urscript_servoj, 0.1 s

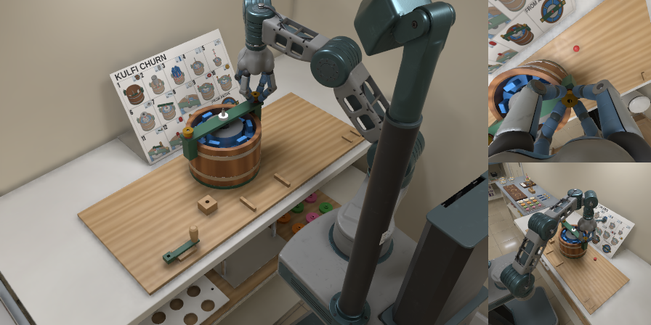R joints 67 -87 37 53 50 90 130, 564 -59 216, 0 0 -100, -95 -32 0, 22, tips 0 -20 156, 20 0 156, 0 21 156, -20 0 156. Torso joints 582. Base. Camera -372 686 1039, 59 -44 -68, -60 -80 0
servoj([1.1724, -1.5098, 0.6491, 0.9195, 0.8812, 1.5743, 2.2692])
rq_move(220)
set_thumb([0.000, -0.020, 0.156])
set_index([0.020, 0.000, 0.156])
set_middle([0.000, 0.021, 0.156])
set_ring([-0.020, 0.000, 0.156])
set_torso([0.582])
set_base([0.000, 0.000, 0.0000])

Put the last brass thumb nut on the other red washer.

servoj([1.1838, -1.5192, 0.6538, 0.9154, 0.8567, 1.5740, 2.2305])
rq_move(244)
set_thumb([0.000, -0.013, 0.153])
set_index([0.008, 0.000, 0.150])
set_middle([0.000, 0.009, 0.150])
set_ring([-0.008, 0.000, 0.150])
set_base([0.000, 0.000, 0.0001])
